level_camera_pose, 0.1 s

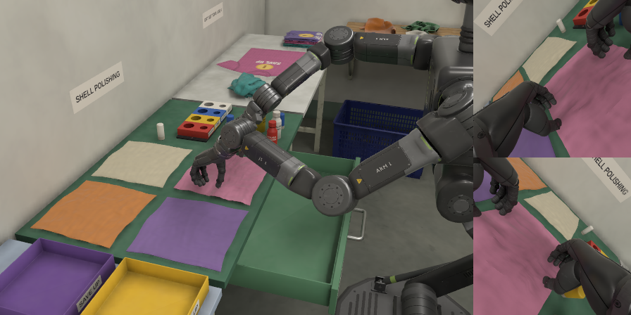R -17 734 1307, 0 100 0, -99 0 16, 31, tips 14 24 125, 22 70 126, 3 70 125, -13 70 122, -28 71 110. L -83 734 1136, 0 100 0, 84 0 -54, 30, tips 14 -24 125, 22 -70 125, 4 -69 126, -12 -69 122, -27 -72 110. Base. Camera 1553, -1 50 87, 100 1 0
R496683577500600500401500516031t500500500i500500500m500500500r500500500l500500500 L479683534500600500584500446030t500500500i500500500m500500500r500500500l500500500 B500500500

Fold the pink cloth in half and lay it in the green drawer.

R496683577500600500401500516037t501495500i499505500m501505500r500505500l500505500 L479683534500600500584500446036t501505500i499496500m500496500r500495500l500496500
